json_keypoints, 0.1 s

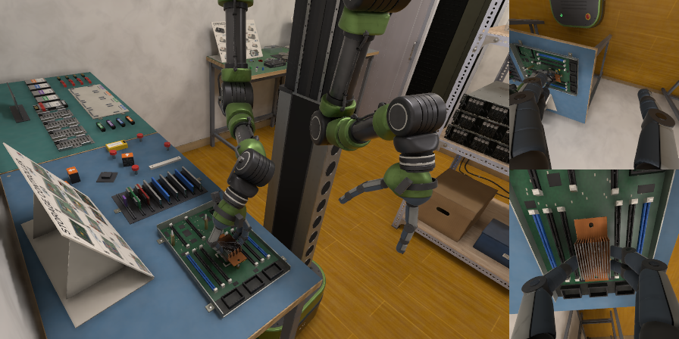R 413 148 60, -1 -1 -100, -100 10 1, 39, tips 0 -28 145, 12 28 146, -12 28 146. L 257 431 254, 18 -26 -95, 4 97 -25, 126, tips 0 75 145, 12 -74 147, -12 -74 147. Base. Camera 805 569 702, -61 -55 -57, -70 71 7
{"right": {"points": [414.1, 148.9, 179.7, 442.3, 145.2, 59.5, 384.0, 150.8, 59.9], "thumb": [0.0, -28.1, 144.8], "index": [11.5, 27.7, 146.5], "middle": [-11.5, 27.7, 146.3]}, "left": {"points": [235.5, 461.7, 368.3, 260.6, 501.5, 235.9, 254.0, 360.3, 272.8], "thumb": [0.0, 75.2, 145.4], "index": [11.5, -74.1, 146.5], "middle": [-11.5, -74.1, 146.5]}, "base": [0.0, 0.0, 0.000]}

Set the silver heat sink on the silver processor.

{"right": {"points": [413.8, 149.1, 167.3, 434.7, 146.1, 47.1, 391.1, 150.3, 47.5], "thumb": [0.0, -12.6, 140.5], "index": [11.5, 15.8, 143.9], "middle": [-11.5, 14.8, 143.3]}, "left": {"points": [235.3, 461.6, 368.3, 260.4, 501.4, 236.0, 253.8, 360.2, 272.9]}, "base": [0.0, -0.1, 0.000]}
